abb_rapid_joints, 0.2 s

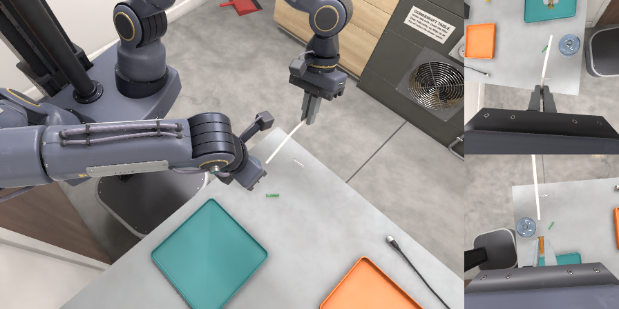R joints -2 49 39 76 -36 61 -35, 545 40 168, 10 34 -94, 98 -17 4, 9. L joints 4 31 -2 78 3 59 69, 577 230 179, 21 -35 -91, -95 16 -28, 5. Torso joints 521. Camera 690 -184 747, -30 36 -88, 79 61 -2
T_ROB_R: MoveAbsJ [-2.4,49.4,38.6,75.8,-36.0,61.4,-35.4], vmax, fine, tool0;
T_ROB_R: g_MoveTo 8.9;
T_ROB_L: MoveAbsJ [4.3,31.1,-1.6,77.6,3.4,59.4,68.6], vmax, fine, tool0;
T_ROB_L: g_MoveTo 4.6;
Set_torso [520.7];

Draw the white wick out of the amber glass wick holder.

T_ROB_R: g_MoveTo 6.2;
T_ROB_L: MoveAbsJ [4.2,31.1,-1.6,77.6,3.3,59.4,68.7], vmax, fine, tool0;
